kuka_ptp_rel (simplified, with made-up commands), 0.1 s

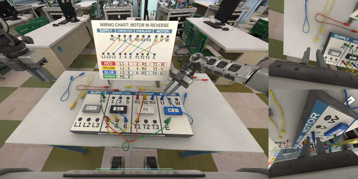R joints 72 47 -88 74 -52 85 -105, 431 -188 101, -40 61 -69, -83 -56 -2, 21. L joints 75 74 -63 100 -92 103 -155, 411 400 217, -1 0 -100, 0 -100 0, 21. Torso joints 425. Base. Head 0 50. Camera 117 0 494, 64 0 -77, 0 -100 0

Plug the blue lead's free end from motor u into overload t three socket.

R: PTP_REL {A1 2.38, A2 2.03, A3 0.10, A4 3.19, A5 -3.23, A6 -0.47, A7 0.81}
L: PTP_REL {A1 0.00, A2 -0.03, A3 -0.01, A4 -0.06, A5 -0.01, A6 0.00, A7 -0.03}
